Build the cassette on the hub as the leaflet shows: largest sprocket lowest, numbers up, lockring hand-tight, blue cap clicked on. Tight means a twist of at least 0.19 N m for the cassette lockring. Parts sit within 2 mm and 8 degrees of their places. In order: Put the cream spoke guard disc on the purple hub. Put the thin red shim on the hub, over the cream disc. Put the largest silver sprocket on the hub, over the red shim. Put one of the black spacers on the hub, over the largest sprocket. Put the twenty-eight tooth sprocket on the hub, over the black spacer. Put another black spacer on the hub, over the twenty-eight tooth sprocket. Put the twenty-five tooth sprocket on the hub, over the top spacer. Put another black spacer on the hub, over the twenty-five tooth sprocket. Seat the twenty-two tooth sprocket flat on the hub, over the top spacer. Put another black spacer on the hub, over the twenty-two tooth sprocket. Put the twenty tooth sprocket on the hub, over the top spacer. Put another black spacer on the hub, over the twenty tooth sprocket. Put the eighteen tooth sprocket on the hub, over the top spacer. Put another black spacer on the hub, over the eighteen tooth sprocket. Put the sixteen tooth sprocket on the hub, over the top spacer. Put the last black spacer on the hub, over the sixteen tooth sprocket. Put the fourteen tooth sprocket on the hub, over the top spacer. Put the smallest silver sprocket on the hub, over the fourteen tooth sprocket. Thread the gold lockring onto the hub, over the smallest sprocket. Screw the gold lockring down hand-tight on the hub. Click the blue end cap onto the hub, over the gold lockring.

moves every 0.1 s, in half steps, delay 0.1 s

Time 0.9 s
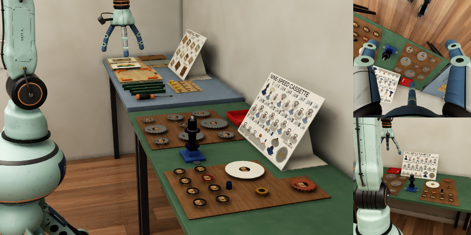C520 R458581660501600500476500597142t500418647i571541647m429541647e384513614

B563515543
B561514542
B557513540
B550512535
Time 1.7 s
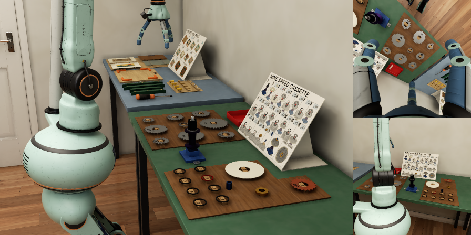C520 R485581696501600500458501591142t500418647i571541647m429541647e421513636

hold
hold
hold
hold
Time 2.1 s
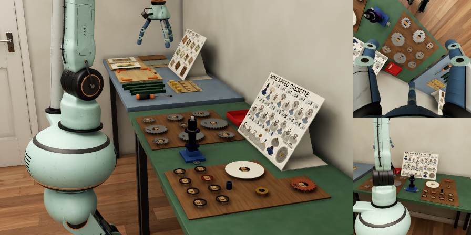C520 R484581696501600500458500591142t500418647i571541647m429541647e421513637

hold
hold
hold
R505508491500506500500
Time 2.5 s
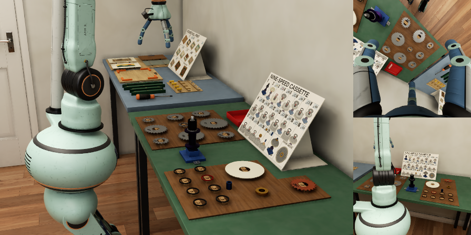C520 R484581696501600500458500591142t500418647i571541647m429541647e421513637

R512520481500512500500
R519532469500520500500
R525542459500528500500
R528548451500532500500
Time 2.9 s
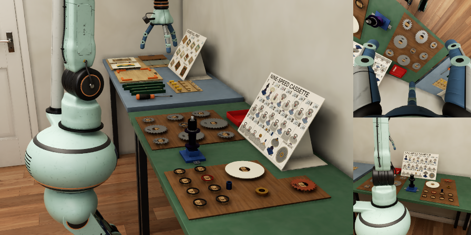C520 R488587690500600500471500596142t500418647i571541647m429541647e420513637

R531552448500534500500
R532554446498534499500
R533556445498534499500
R532554446500536500500
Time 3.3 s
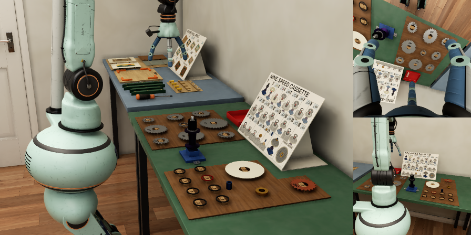C520 R495599678500600500496500600142t500418647i571541647m429541647e422513639

R532554446500536500500
R532554446498534499500
R531554445498534499500
R531552445498534499500
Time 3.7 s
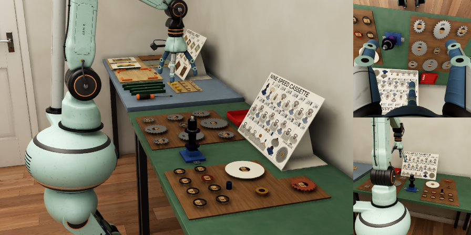C520 R502611666500600501523499597142t500418647i571541647m429541647e427514641

R533552445498534499500
R537556440498528499500
R538556436498518499500
R538552436
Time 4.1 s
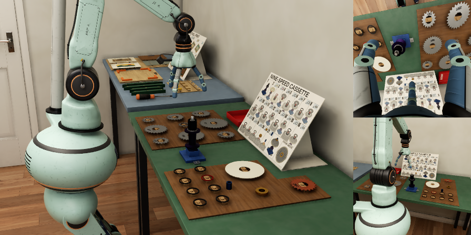C520 R510623653500600501542500591142t500418647i571541647m429541647e437516643

R536548439
R528538451
R520524468
R510510485498500499500
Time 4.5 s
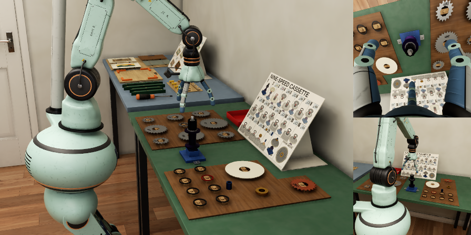C520 R516631642500600501543500590142t500418647i571541647m429541647e446518642

hold
R500500500
hold
R503500500
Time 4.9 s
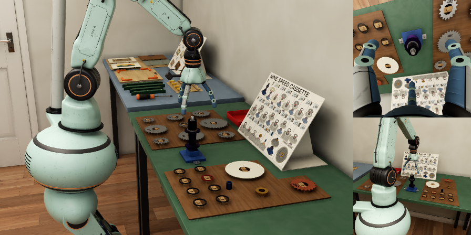C520 R516632642500600500543500590142t500418647i571541647m429541647e446518642

R513502490
R527506478
R550512463
R567518448
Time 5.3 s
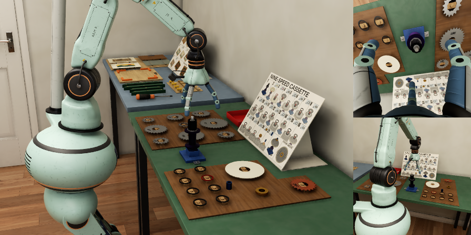C520 R522633637500600500543500590142t500418647i571541647m429541647e452520640

R577526441
R578536440
R576548440
R570558443
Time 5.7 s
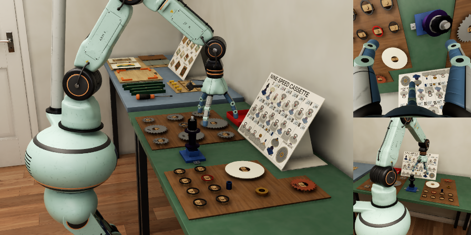C520 R539640624499600500543500590142t500418647i571541647m429541647e468529635

R567568448
R564572451
R561576452500498497500
R560578453
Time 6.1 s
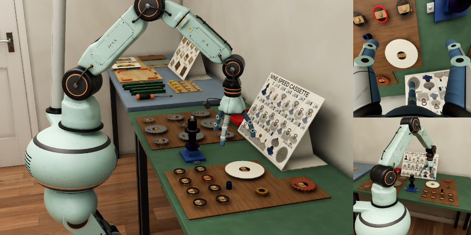C520 R553656613499600500542500591142t500418647i571541647m429541647e484543629

R553576458
R544574466
R526562480
R512546491
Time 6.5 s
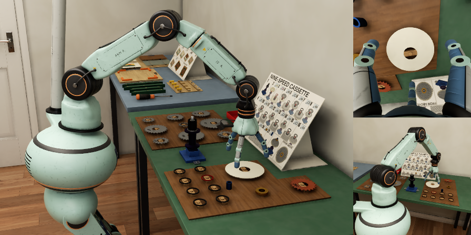C520 R562671605499600500542500591142t500418647i571541647m429541647e495558624

R503522500
R500508500
R500500500500500500500
hold
hold
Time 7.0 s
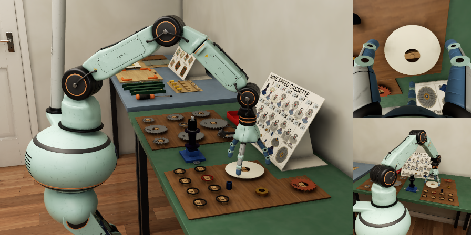C520 R563674605500600500542500591142t500418647i571541647m429541647e496560623

R499512502
R497526500
R498530499
R500526500
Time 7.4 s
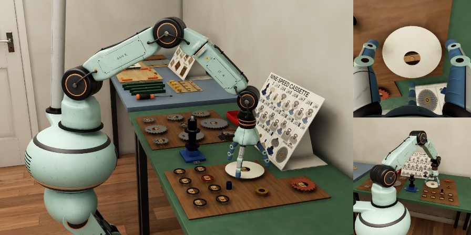C520 R562678605500600500542500591142t500418647i571541647m429541647e497562623

R500516500
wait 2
Rt500505500i496498500m504498500
hold
Ri496498500m504498500
Rt500503500i497498500m503498500
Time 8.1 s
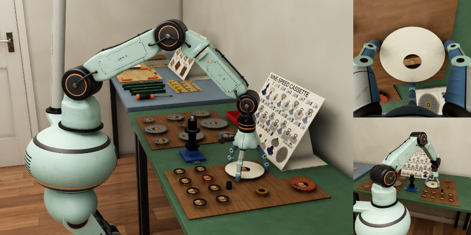C520 R562680605500600500542500591136t500424647i566538647m434538647e498563623

Rt500503500i496498500m504498500
Rt500503500
Rt500501500i501500500m499500500
Rt500502501i496497501m504497501
Rt500504502i492495503m508495503
hold
Rt500506501i492496502m508496502
hold
R500502500
Rt500506501
Rm507496501
R500492500
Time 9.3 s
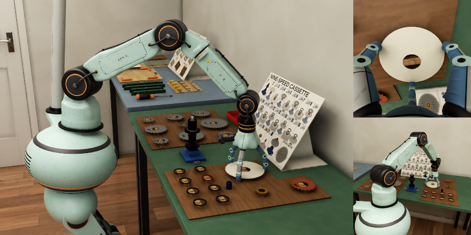C520 R562680605500600500542500591131t500426647i564537647m437536647e498563623

R500478500
R499458502
R495436503
R482424514
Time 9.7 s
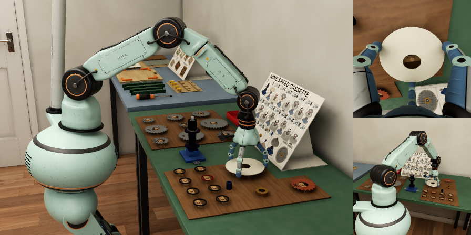C520 R562676605500600500542500591131t500426647i564537647m436537647e496560623

R464422530
R449422542
R443422547
R442424548
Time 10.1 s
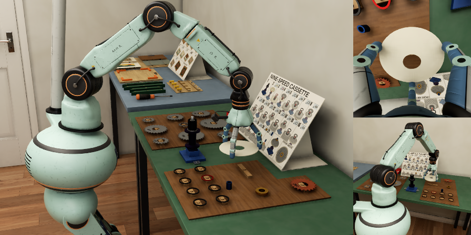C520 R553657612501600500542500591131t500426647i564537647m436537647e483542629

R442426548
R436430552
R432438554i493495501
R427452560
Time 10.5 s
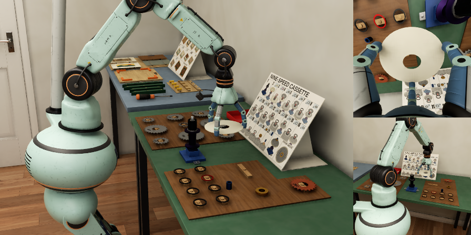C520 R540641623501600500542500591131t500426647i564537647m436537647e467528636

R422470563500500503500
R422484563
R426494561
R440510550
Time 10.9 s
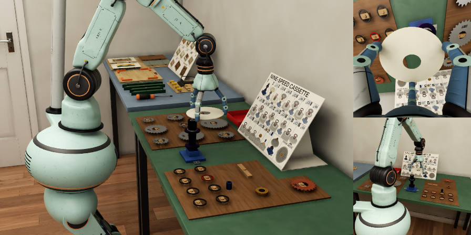C520 R523635636501600500542500591131t500426647i564536647m436537647e452521641

R462526531
R482536516
R493538505
R497530500
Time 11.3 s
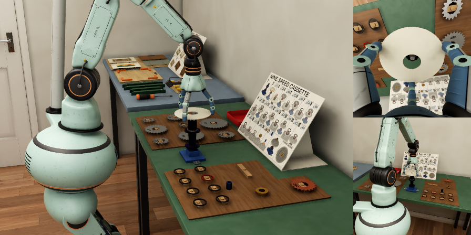C520 R516641643500600500542500591131t500426647i564536647m436536647e452521642

hold
hold
hold
R500510500
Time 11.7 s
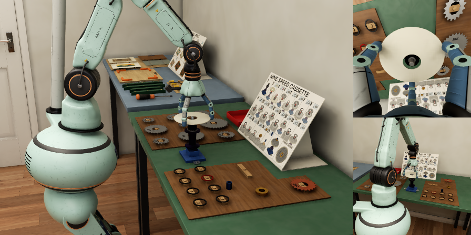C520 R516644643500600500542500591131t500426647i564536647m436536647e454521642

R500522500500500497500
R500530500501500493500
R497532500500500490500
R497530500501500488500
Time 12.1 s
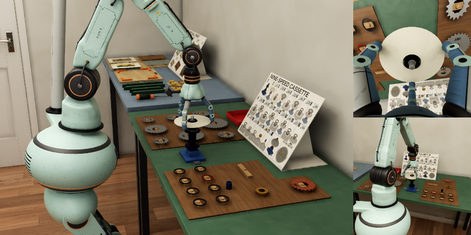C520 R516649643503600500542498591131t500426647i564536647m436536647e456522642

R497528500500500490500
R498516499
hold
hold
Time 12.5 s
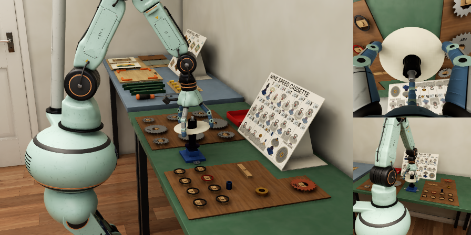C520 R516654642508600500542496591131t500426647i564536647m436536647e457523643

R497504500501500498500
R497506500
R498506499i492495502
R500504500
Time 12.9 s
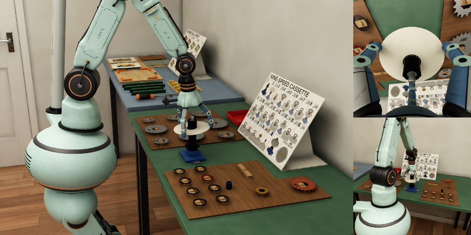C520 R515654643509600501542495591131t500426647i564536647m436536647e457523642

hold
R502502501
R504500501
R504500501
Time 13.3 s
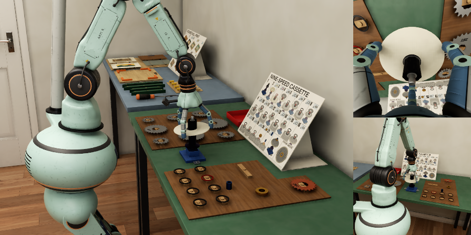C520 R516655643509600501542495591131t500426647i564536647m436536647e458523642

R503502500499500504500
R503504500500500510500
R502504501499500514500
R500502500499500514500
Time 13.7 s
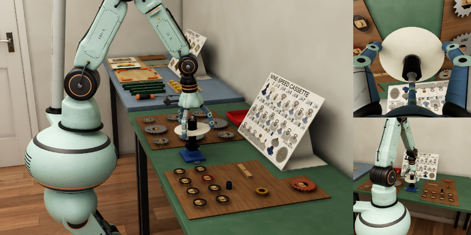C520 R516655643504600501542498591131t500426647i564536647m437536647e461525643

hold
hold
R500500500
hold
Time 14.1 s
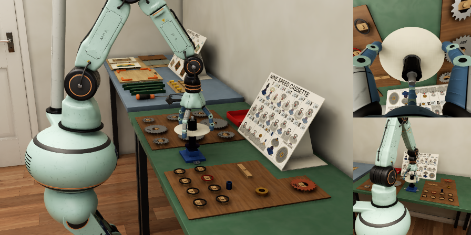C520 R516656643499600500542500591131t500426647i564536647m436536647e462526643

Rt500504501i493497502m505497501
Rt500501501i498499501m502499501
Rt500499500i501501500m499501500
Rt500497500i503501500m497502500
Rt500495500i505502500m496502500
Rt500493500i506503500m494503500
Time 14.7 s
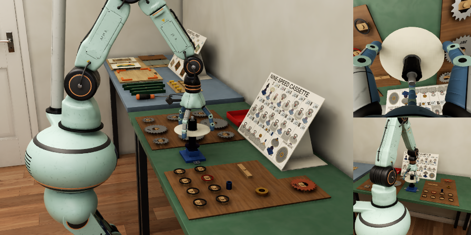C520 R516656643499600500542500591141t500421647i568539647m432539647e462526643

Rt500496500i504503500m496502500
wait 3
R500484500
R500464500t500506500i495497500m506497500
R500438500t500512500i489494500m511494500
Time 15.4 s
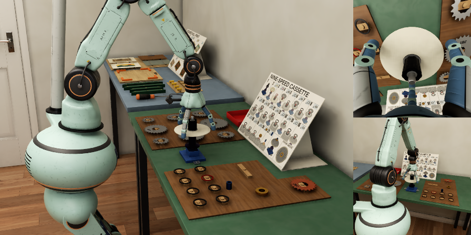C520 R516653643499600500542500591142t500418647i571541647m429540647e459524643

R501422498
R501428488500502500500t500509500i491495500m510495500
R505444478t500506500i490494500m510494500
R509468466500504500500t500506500i490494500m510494500
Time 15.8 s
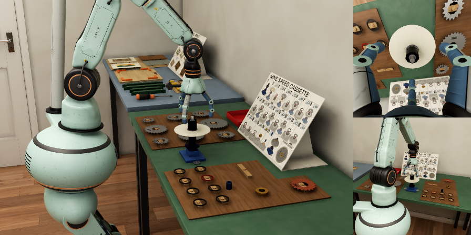C520 R516638641500600500543500590120t500431647i559534647m442534647e450520641

R512490456500504500500t500506500i490494500m510494500
R514500450500506500500t500506500i490494500m510494500
R511500450500506500500t500507500i490494500m510494500
R510500452499506502500t500508500i490494500m510494500
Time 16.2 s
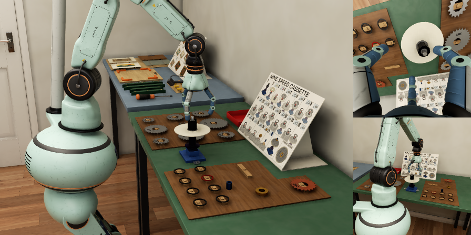C520 R519636631500600501546499589096t500439647i547527647m454527647e451520639

R510502452t500509500i490494500m510494500
R512506453498504499500t500509500i490494500m510494500
R513510452498506499500t500509500i490494500m509495500
R512514453500506500500t500509500i495497500m505497500
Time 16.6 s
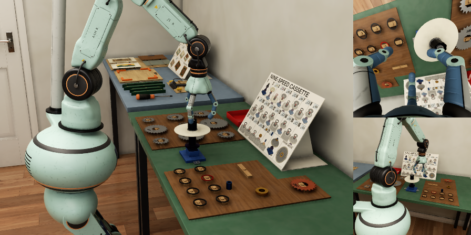C520 R521636621500600500549500587072t500449647i536520647m465520647e455522635

R510518455500506500500t500512500i496498500m503498500
R509524456498506499500t500512500
R508528461t500503499i494497499m506497499
R507532462498504499500t500504500i499500500m501500500
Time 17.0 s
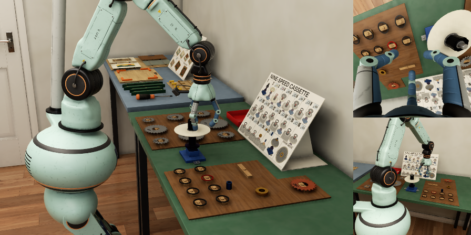C520 R523641611500600500553500585056t500463647i531518647m469517647e460524631

R507534465500506500500t500502500
R507536465i502501500
R508538468498504499500
R506540469498504499500
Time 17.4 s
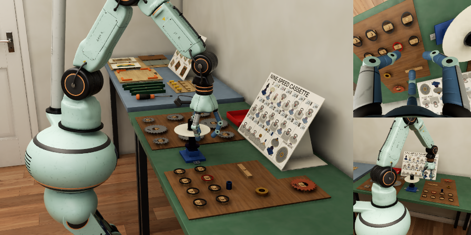C520 R525648603500600501555500583053t500465647i530517647m471517647e466528627

R508538471500504500500
R508538471500504500500
R506540469498504499500
R505540471498504499500
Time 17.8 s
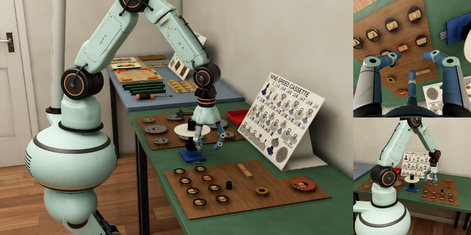C520 R527657597500600501558500581053t500465647i530517647m470517647e472534622

R507540472500504500500
R504542475500504500500
R504544482
R501544488
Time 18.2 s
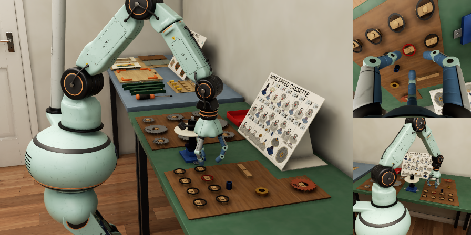C520 R528666591500600501560500580053t500465647i530517647m470517647e478539617

R501536493
R500520497
R500506500
hold
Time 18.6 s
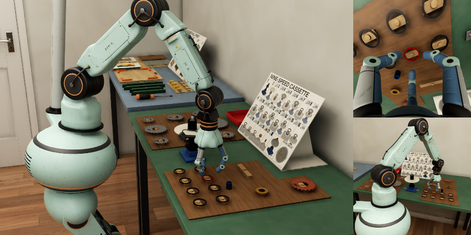C520 R528672590500600500560500580053t500465647i530517647m470517647e481542616

hold
R498516499500502500500
R498532499
R498536499
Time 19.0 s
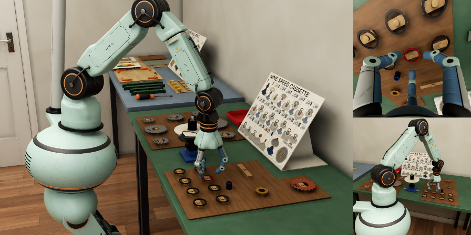C520 R528676590500600500561500579053t500465647i530517647m470517647e482544615

R500532500
R500518500
R500506500
R500500500
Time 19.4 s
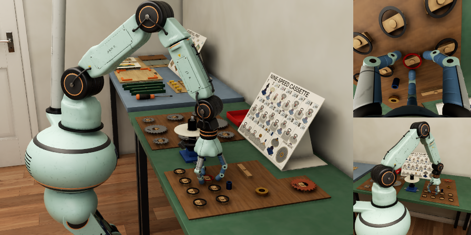C520 R528680590500600500561500579053t500465647i530517647m470517647e484547614

Rt500506500i496497500m505497500
hold
Rt500506500i496498500
Rt500506500i496498500m505497500
Rt500506500i496498500m505497500
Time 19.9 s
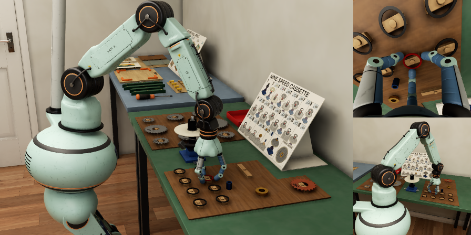C520 R528680590500600500561500579042t500472647i526515647m475514647e484547614

Rt500506500i496498500m505497500
Rt500503499i497498499m503498499
Rt500503498i496498498m504498498
hold
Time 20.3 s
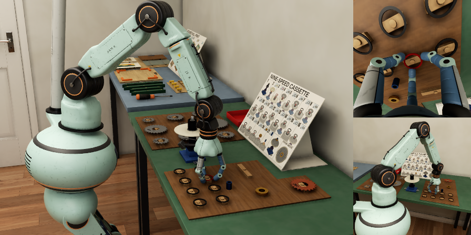C520 R528680590500600500561500579039t500474647i525515647m477514647e484547614

hold
hold
hold
R500484500
R500466500500498500500
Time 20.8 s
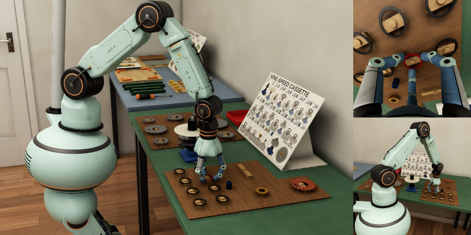C520 R528679590500600500561500579038t500474647i525515646m477514647e484546615

R498442506
R496424518500496500500
R491420544499492502500
R485426570499490502500
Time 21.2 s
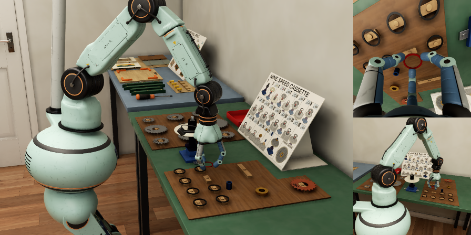C520 R527664594500600500558500581038t500474647i525515646m477514647e475536620

R483428583502490501500
R481428585502490501500
R480430584502490501500
R481430585502490501500
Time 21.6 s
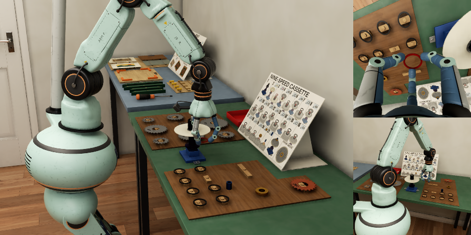C520 R523648612500600500552500586038t500474647i525515646m477514647e463526631

R482434588502490501500
R479440591501490498500
R472462593503490487500
R471486589503490477500
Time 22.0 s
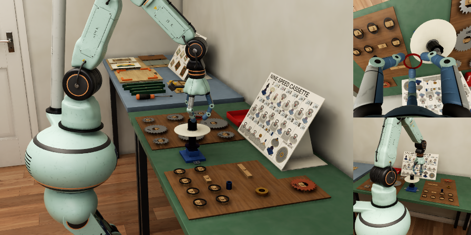C520 R518636632505600500545498589038t500474647i525515646m477514647e448519639

R477510568503494480500
R487528538501498488500
R496536518502498494500
R499536504
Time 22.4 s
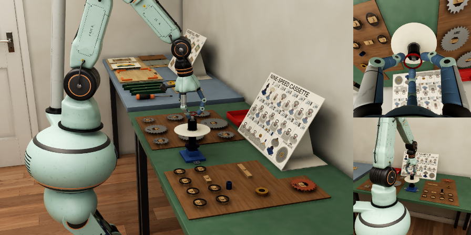C520 R515641642516599501542493591038t500474647i525515646m477514647e444518642

R500522500
R498508499
hold
R500500500
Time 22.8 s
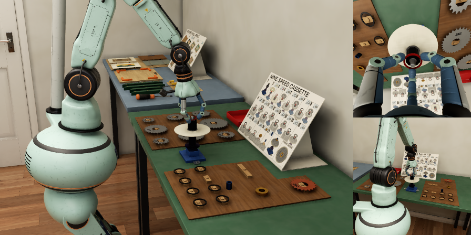C520 R515644642516599501541492591038t500474647i525515646m477514647e446518642

hold
R500502500
R500506500
R500506500
R502504501
R503502502
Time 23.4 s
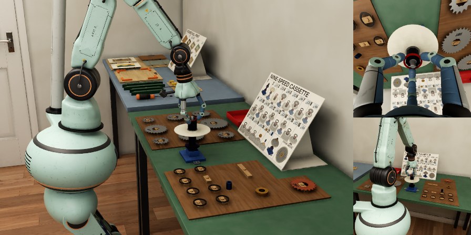C520 R515645642516599502541492591038t500474647i525515646m477514647e447519642

R504502501
R506502499
hold
R503502500499500507500
